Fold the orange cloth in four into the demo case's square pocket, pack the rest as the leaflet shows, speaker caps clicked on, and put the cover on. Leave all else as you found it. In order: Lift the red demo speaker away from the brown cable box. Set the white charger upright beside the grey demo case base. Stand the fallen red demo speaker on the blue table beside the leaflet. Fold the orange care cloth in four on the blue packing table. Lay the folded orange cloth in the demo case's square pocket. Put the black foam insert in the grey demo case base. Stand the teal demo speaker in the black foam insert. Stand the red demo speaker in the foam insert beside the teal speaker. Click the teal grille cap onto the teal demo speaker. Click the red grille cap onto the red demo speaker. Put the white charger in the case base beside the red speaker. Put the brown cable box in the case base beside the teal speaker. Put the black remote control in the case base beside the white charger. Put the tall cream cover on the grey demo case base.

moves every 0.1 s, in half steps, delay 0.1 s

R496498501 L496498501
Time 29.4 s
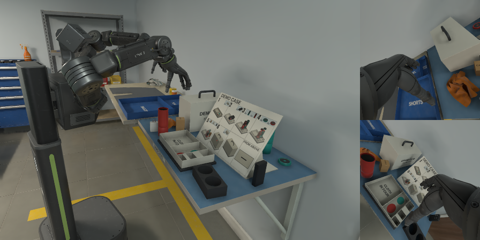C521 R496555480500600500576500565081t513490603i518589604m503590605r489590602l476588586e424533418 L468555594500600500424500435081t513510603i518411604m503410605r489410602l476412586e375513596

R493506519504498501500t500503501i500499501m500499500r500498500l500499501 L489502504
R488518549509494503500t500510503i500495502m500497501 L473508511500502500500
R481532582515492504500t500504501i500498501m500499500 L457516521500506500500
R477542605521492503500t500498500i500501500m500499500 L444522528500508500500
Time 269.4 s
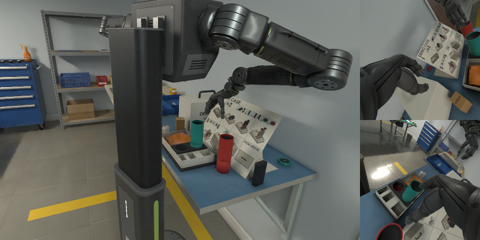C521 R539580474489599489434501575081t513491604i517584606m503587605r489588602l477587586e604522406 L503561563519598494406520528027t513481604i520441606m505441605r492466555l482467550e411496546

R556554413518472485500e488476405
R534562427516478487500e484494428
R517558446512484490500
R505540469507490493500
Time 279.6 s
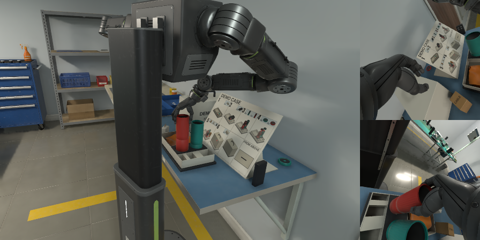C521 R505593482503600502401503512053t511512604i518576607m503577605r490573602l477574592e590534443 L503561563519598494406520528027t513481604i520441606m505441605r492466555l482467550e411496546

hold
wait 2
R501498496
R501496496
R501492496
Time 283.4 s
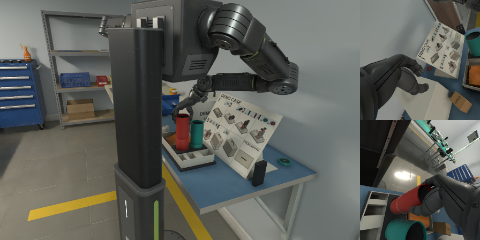C521 R505593481504600507401503512052t512512604i517576606m503577605r490572602l477574592e590535442 L503561563519598494406520528027t513481604i520441606m505441605r492466555l482467550e411496546

R502492498
hold
hold
hold
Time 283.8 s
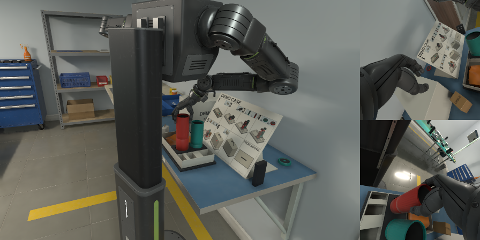C521 R505592481504600506401503512053t512512604i517576607m503577605r490573602l477574592e590535442 L504561563519598494406520528027t513481604i520441606m505441605r492466555l482467550e411496546

hold
R499498496
R500494498
R500492498
R500490498500500502500
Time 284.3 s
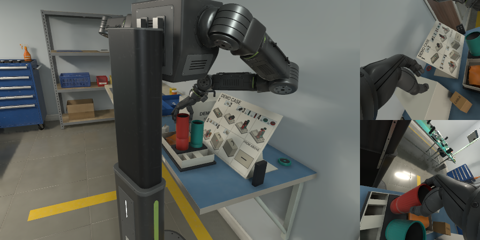C521 R505591481504600506401503512053t512512604i517576607m503577605r490573602l477574592e590534442 L503561563519598494406520528027t513481604i520441606m505441605r492466555l482467550e411496546

R499492496
hold
R499498496500500502500
R500504498
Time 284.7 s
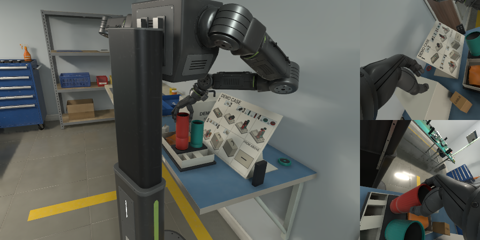C521 R505590481503600506401502512053t512512604i517576607m503577605r490573602l477574592e590534442 L503561563519598494406520528027t513481604i520441606m505441605r492466555l482467550e411496546

R500508498
R499510496
R499512496
R499512496
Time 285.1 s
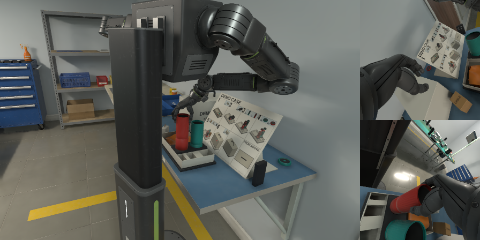C521 R505592481503600506401502512053t512512604i517576607m503577605r490573602l477574592e590535442 L503561563519598494406520528027t513481604i520441606m505441605r492466555l482467550e411496546

R500512498
R500512498
R500512498
R499510496
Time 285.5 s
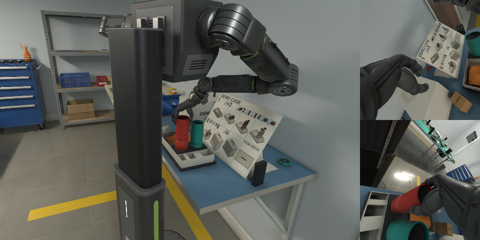C521 R505595481503600506401502512053t512512604i517576607m503577605r490573602l477574592e590536441 L503561563519598494406520528027t513481604i520441606m505441605r492466555l482467550e411496546

R499510496
R499510496
R500512498
R500512498
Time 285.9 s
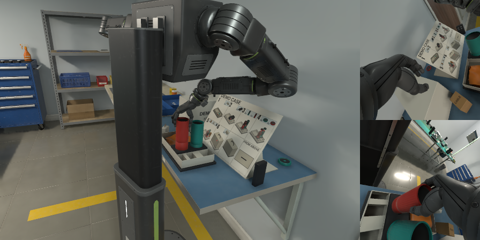C521 R505597481503600506401502512053t512512604i517576607m503577605r490573602l477574592e589537441 L503561563519598494406520528027t513481604i520441606m505441605r492466555l482467550e411496546

R499512496
R499512496
R501512496t503540486r500495499
R500512498
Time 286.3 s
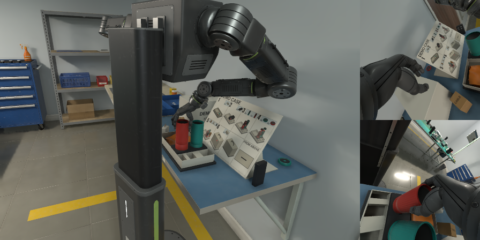C521 R505599481502600506401502512053t512512604i517576607m503577605r490573602l477574592e589538441 L503561563519598494406520528027t513481604i520441606m505441605r492466555l482467550e411496546

R500510498
R500510498
R500512498i498485500m502478497r501497500
R499512496
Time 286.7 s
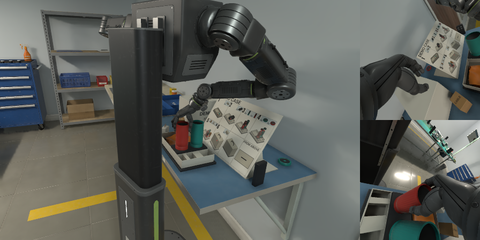C521 R505601481503600506401502512052t513511605i517576607m503577605r489572602l477574592e588539440 L503561563519598494406520528027t513481604i520441606m505441605r492466555l482467550e411496546

R499510496
Rr501495500
R499498496
hold
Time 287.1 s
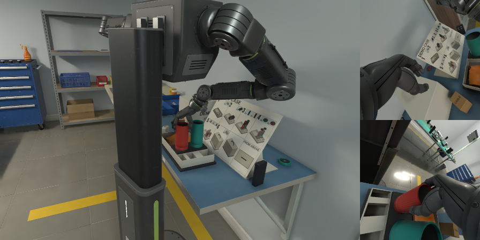C521 R505603481502600507401501512053t513512605i517576606m503577605r489572602l477574592e588539440 L503561563519598494406520528027t513481604i520441606m505441605r492466555l482467550e411496546

hold
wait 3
R502500498t501527494i498491501m501485499r500496500
Rt500507499i500498500m500496500r500499500
Rt500499500i500501500m500501500r500501500l500501500
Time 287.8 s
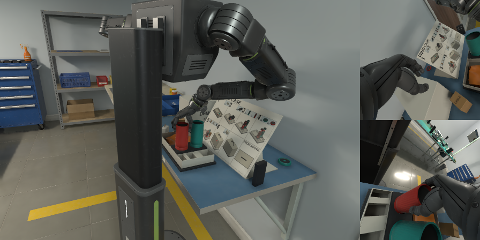C521 R505602481502600506401502512053t513511605i517577607m503577606r489572602l477574592e588539440 L503561563519598494406520528027t513481604i520441606m505441605r492466555l482467550e411496546

Rt500499500i500501500r500502500l501500500
Rt500499500i500502500m501502500r500502500l500501500
Rt500498500i500502500m500502500r500503500l500503499
Rt500493499i500507499m500507500r500507500l500507498
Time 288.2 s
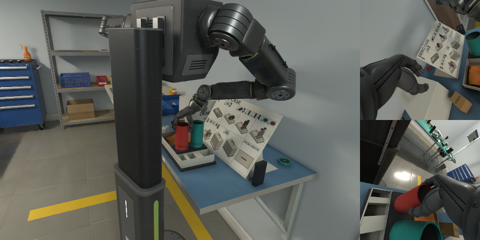C521 R505602481502600506401502512059t513508605i518580606m503580606r489575602l477575592e588539440 L503561563519598494406520528027t513481604i520441606m505441605r492466555l482467550e411496546

Rt500487499i500509498m500508500r500508500l500507497
Rt499489500i500509497m500505500r500504500l500504498
Rt499494500i500506497m500500499
Rt500499501i500505498m500497500
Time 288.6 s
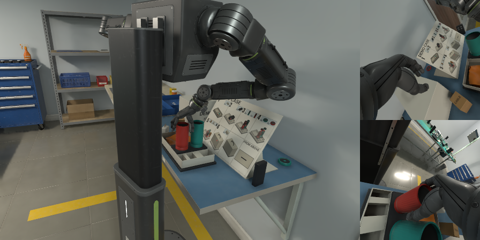C521 R505602481503600506401502512079t512496604i518588604m503585605r489581602l477579590e588539440 L503561563519598494406520528027t513481604i520441606m505441605r492466555l482467550e411496546

Rt500501500i500505498m500496500
Ri500503499m500496500
Rt500501500i500499500
R499492496
R499470496
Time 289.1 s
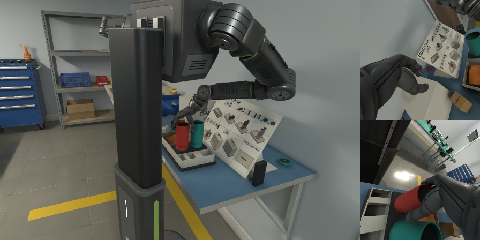C521 R505602481503600506401502512076t513497604i518590604m503581605r489581602l477579590e588539440 L503561563519598494406520528027t513481604i520441606m505441605r492466555l482467550e411496546

R499450496i500499501
R499440496i500497501
R499446496i500496501
R500464498i500496501
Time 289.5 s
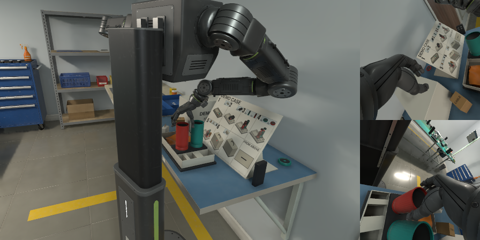C521 R505594481503600507401502512075t513497605i518587605m503581605r489581602l477579590e590536441 L503561563519598494406520528027t513481604i520441606m505441605r492466555l482467550e411496546

Ri500496500
Ri500496500
hold
hold
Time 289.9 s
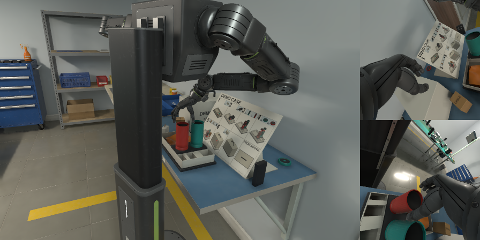C521 R505591481503600506401502512072t513497605i517581605m503581605r489581602l477580590e590535441 L503561563519598494406520528027t513481604i520441606m505441605r492466555l482467550e411496546

R524474496500506500500t500496500i500504500m500504500r500504500l499505498
R552450497498512500500r500505500l499506497
R579426501494520503500m500504500
R594416502493526505500l500502499
R602410503490530510500
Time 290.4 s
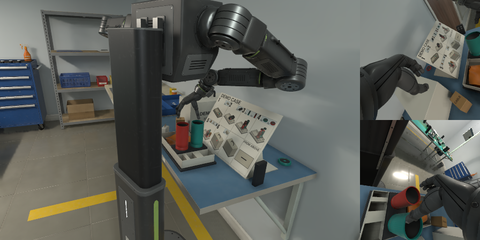C521 R514583482502600504402501520080t513493604i518585605m503585605r489586602l476584588e598526434 L503561563519598494406520528027t513481604i520441606m505441605r492466555l482467550e411496546

R606412504488532510500
R612418501486534513500
R615424499486536515500
R621432494487540516500
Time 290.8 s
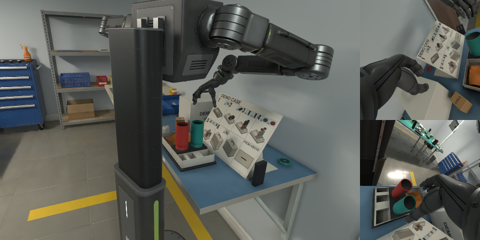C521 R530570483497600498407498536080t513493604i517585605m503586605r489586602l476585588e604517424 L503561563519598494406520528027t513481604i520441606m505441605r492466555l482467550e411496546

R626440489489540516500
R631452484491540516500
R634462479492540515500e496470407
R636476477492542513500
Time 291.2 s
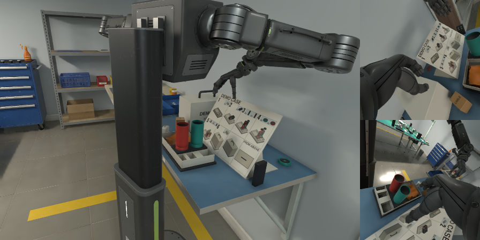C521 R551559482486599493418492557080t513493604i517585605m503586605r489586602l476585587e607511406 L503561563519598494406520528027t513481604i520441606m505441605r492466555l482467550e411496546

R636486475494542511500
R635502471495542509500
R633516469497540507500
R631530470498538502500
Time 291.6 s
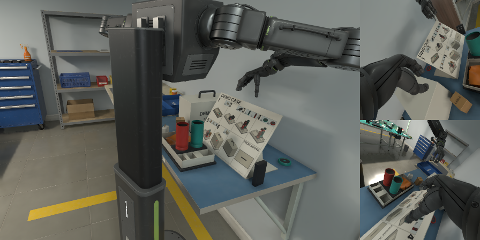C521 R574556479477597494436489576080t513493604i517585605m503586605r489586602l476585587e606508392 L503561563519598494406520528027t513481604i520441606m505441605r492466555l482467550e411496546

R627544470500538498500
R619558474499536494500
R611572475501534492500e494512489
R602586479498532488500
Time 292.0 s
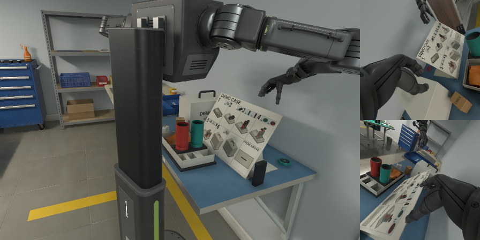C521 R599564474475597500457489590080t513493604i517585605m503586605r489586602l476585587e603510384 L504561563519598494406520528027t513481604i520441606m505441605r492466555l482467550e411496546

R592598482498532486500
R581608486497532484500
R570616492497530482500
R556622497497528482500
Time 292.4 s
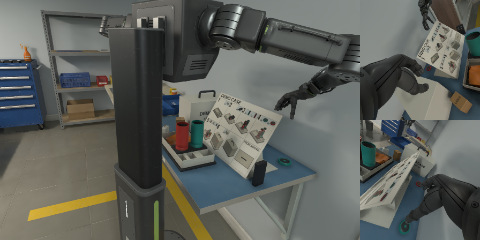C521 R616580472482598503475492596080t513493604i517585605m503586605r489586602l476585587e603515386 L504561563519598494406520528027t513481604i520441606m505441605r492466555l482467550e411496546

R547628502497526482500e499548541
R536632506495524483500
R526634512495524483500
R515636516493524485500
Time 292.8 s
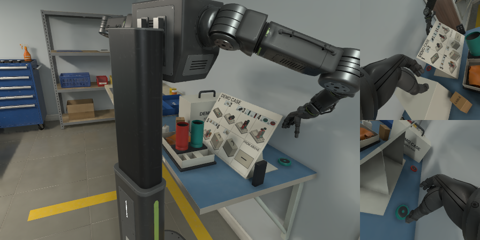C521 R625602472491600503490496599080t513493604i517585605m503586605r489586602l476585587e602524394 L504561563519598494406520528027t513481604i520441606m505441605r492466555l482467550e411496546

R507634517494524487500
R501618516496522489500
R496594513498520490500
R493558507499514494500
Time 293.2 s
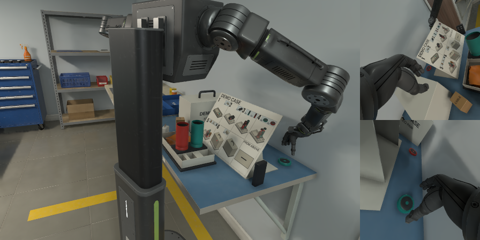C521 R627624475498600501504499600080t513493604i517585605m503586605r489586602l476585587e597536403 L504561563519598494406520528027t513481604i520441606m505441605r492466555l482467550e411496546

R492528503
R496508501
hold
hold
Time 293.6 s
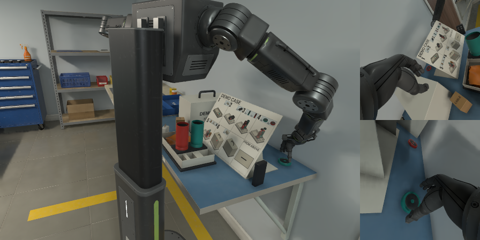C521 R627629476500600500508500600080t513493604i517585605m503586605r489586602l476585587e596538405 L503561563519598494406520528027t513481604i520441606m505441605r492466555l482467550e411496546

R498518502
R498534502
R496546503500498500500
R498544502
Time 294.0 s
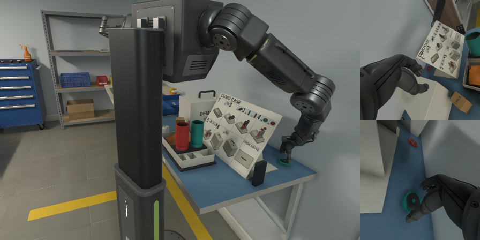C521 R627633476500600500508500600080t513493604i517585605m503586605r489586602l476585587e593542408 L503561563519598494406520528027t513481604i520441606m505441605r492466555l482467550e411496546

R498530500
hold
hold
hold
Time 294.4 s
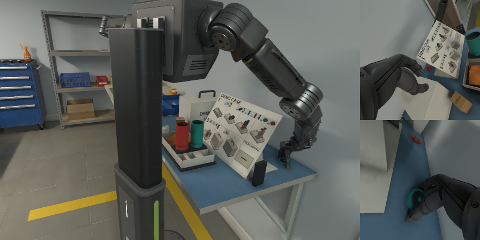C521 R626638477500600500507500600080t513493604i517585605m503586605r489586602l476585587e591546411 L503561563519598494406520528027t513481604i520441606m505441605r492466555l482467550e411496546

Rt500503500i500496500m500497500r500498500l500498501
Rt500505500i500494500m500495500r500496500l500496502
Rt500505500i500495500m500495500r500496500
Rt500504500i500495500m500495500r500496500l500497501
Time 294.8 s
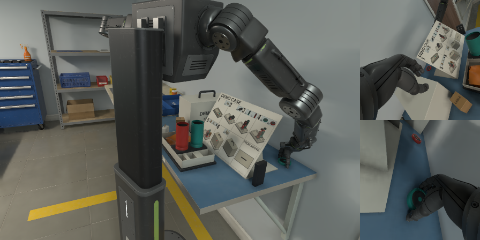C521 R626638477500600500507500600072t513497605i517580605m503582605r489583602l476582589e591546411 L503561563519598494406520528027t513481604i520441606m505441605r492466555l482467550e411496546

Rt500504500i500494500m500495500r500496500l500496501
Rt500504500m500495500r500496500l500498501
Rt500504500i500495500m500495500r500496500l500495502
Rt500504500i500494500m500495500r500496500l501490502
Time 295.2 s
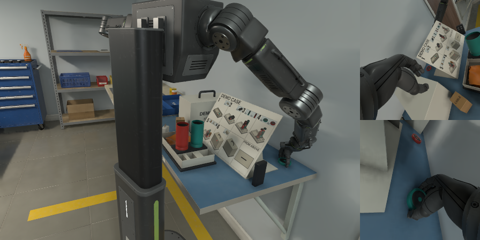C521 R626638477500600500507500600061t513502605i517574605m503576605r489578602l476579590e591546411 L503561563519598494406520528027t513481604i520441606m505441605r492466555l482467550e411496546

Rt500504500m500495500r500496500l501492501
Rt500499500i500499500m500495500r500495500l500495500
Rm500495500r500495500l500497500
Rt500516500i500492500m500497500r500492500l500498500
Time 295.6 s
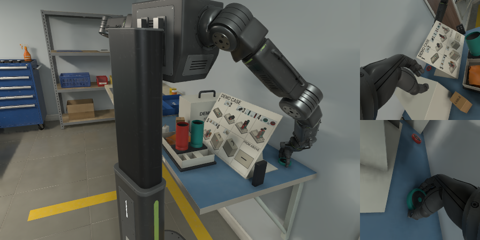C521 R626638477500600500507500600057t513502604i517571605m503571605r489573602l477569592e591546411 L503561563519598494406520528027t513481604i520441606m505441605r492466555l482467550e411496546

Rt502535495i500483498m500494499
Rt503547488i500477496m500490498
Rt504543488m501488498
Rt504543487i499474495m501485497r501494499l500499500
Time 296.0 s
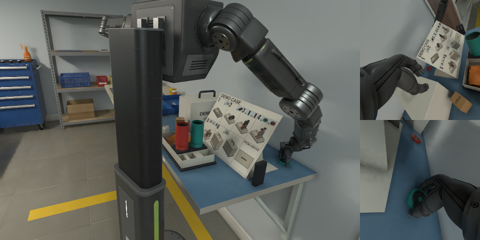C521 R626638477500600500507500600052t513507605i518570605m503572605r489567602l477567592e591546411 L503561563519598494406520528027t513481604i520441606m505441605r492466555l482467550e411496546

Rr501493499
hold
hold
hold
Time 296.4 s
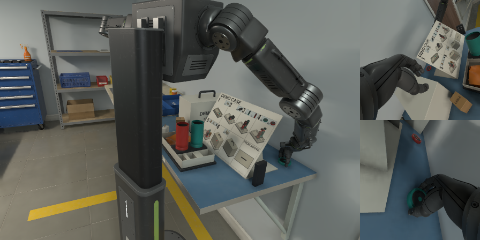C521 R626638477500600500507500600052t514507605i518570605m503572605r489566602l477566592e591546411 L503561563519598494406520528027t513481604i520441606m505441605r492466555l482467550e411496546

R498474498500494500500e516478489
R497448496500484500500e530458475
R499420492498472500500
R496408487498462500500
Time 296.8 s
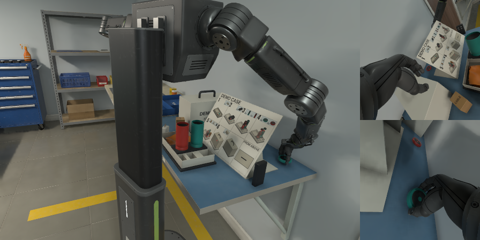C521 R626631476500600500500500600052t514507605i518570605m503572605r489566602l477566592e595540407 L503561563519598494406520528027t513481604i520441606m505441605r492466555l482467550e411496546

R493398483496456501500
R491392483496454501500
R489388484496452499500
R489386482496452499500t501542487e523436468
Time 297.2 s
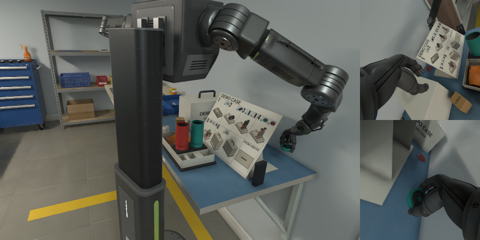C521 R625616474501600498477502597052t514507605i518570605m503572605r489566602l477566592e599532401 L504561563519598494406520528027t513481604i520441606m505441605r492466555l482467550e411496546

R487384482496452499500e522438474
R485384482494452499500e516442477
R479382481494452499500e515444479
R474378480494454499500e510444476
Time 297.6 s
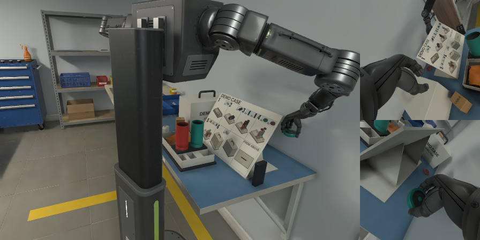C521 R623596471504600496450505587052t513507605i518570605m503572605r489566602l477566592e603521396 L504561563519598494406520528027t513481604i520441606m505441605r492466555l482467550e411496546

R466374479496456499500e507444472
R458370481496460499500e506446475
R444374481496470499500e500448465
R432380481e495454460
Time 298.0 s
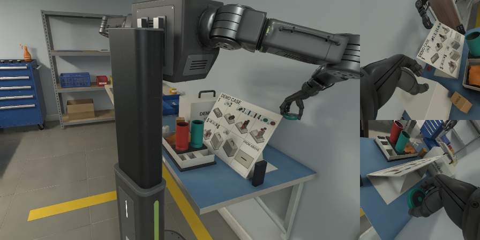C521 R616572468507600494429509570052t513507605i518570605m503572605r489566602l477566592e605509389 L504561563519598494406520528027t513481604i520441606m505441605r492466555l482467550e411496546

R410402485500496502500e490460455
R391426490503504504500e486472454
R378468496505508505500
R372508501507510507500
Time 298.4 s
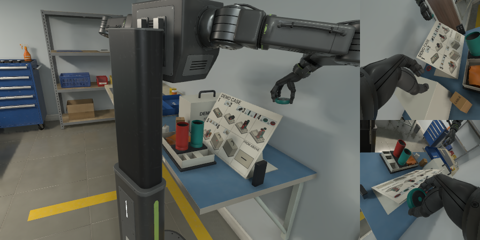C521 R599559466507600495429508570052t513507605i518570605m503572605r489566602l477566592e603504381 L503560563519598494406520528027t513481604i520441606m505441605r492466555l482467550e411496546

R377546505510510509500
R386570507509510507500
R397590505507508507500
R409600503507506505500
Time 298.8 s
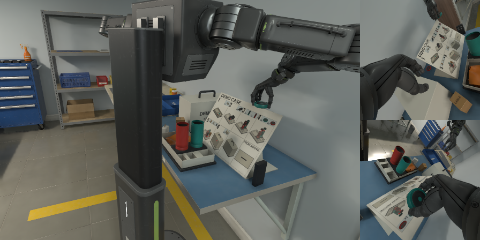C521 R579569466503600499433503574052t513507605i518570605m503572605r489566602l477566592e601508379 L503561563519598494406520528027t513481604i520441606m505441605r492466555l482467550e411496546

R429594500505504503500
R447578497
R469550497
hold
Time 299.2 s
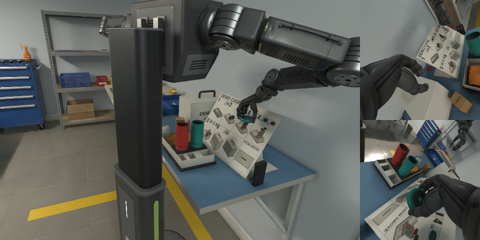C521 R569584466501600501434500575052t513507605i518570605m503572605r489566602l477566592e601515382 L504561563519598494406520528027t513481604i520441606m505441605r492466555l482467550e411496546

hold
hold
hold
B500502497
B500509489
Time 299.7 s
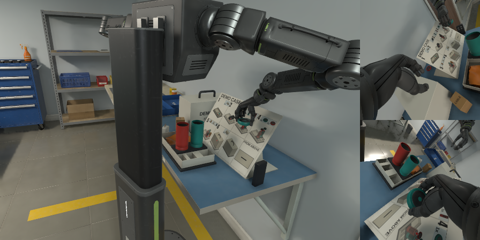C521 R569585466502600501434500575052t513507605i518570605m503572605r489566602l477566592e601516382 L504561563519598494406520528027t513481604i520441606m505441605r492466555l482467550e411496546

B501520478
B501531466
B502540455
B502548446
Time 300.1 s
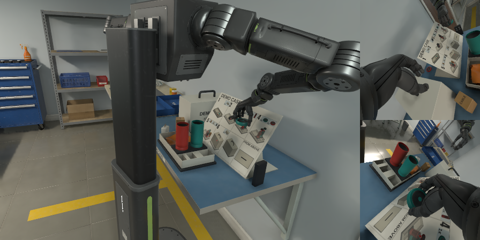C521 R566585466501600501440500580052t513507605i518570605m503572605r489566602l477566592e593516381 L508560567518598493408520535027t513481604i520441606m505441605r492466555l482467550e413496556

B504554438
B504559433
R500500498 B505562429
B504563428
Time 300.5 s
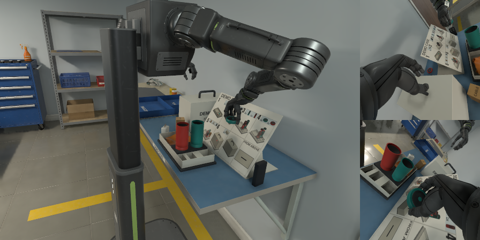C521 R556584471502600501456500590052t513507605i518570605m503572605r489566602l477566592e569516381 L517560581517598490416520551027t513481604i520441606m505441605r492466555l482467550e422496584

B505562429
B504559433
B504555438
B503548445
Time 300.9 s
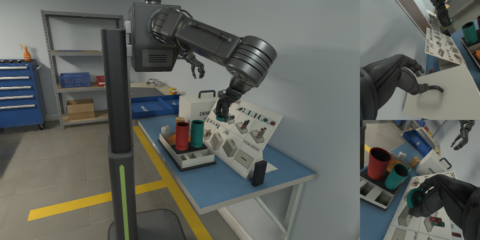C521 R546584477502600500474501597052t513507605i518570605m503572605r489566602l477566592e541516386 L530561593514598486428520567027t513481604i520441606m505441605r492466555l482467550e438496616

B502541453
B501531464
B501521475
B501510488
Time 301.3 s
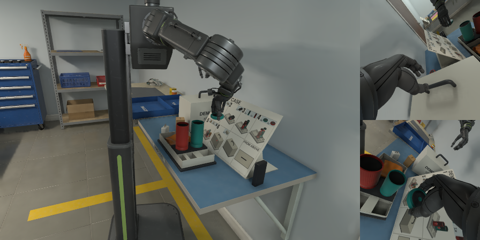C521 R541584482502600500487501599052t513507605i518570605m503572605r489566602l477566592e520515394 L541561599512598484438520576027t513481604i520441606m505441605r492466555l482467550e455496636

hold
hold
hold
hold
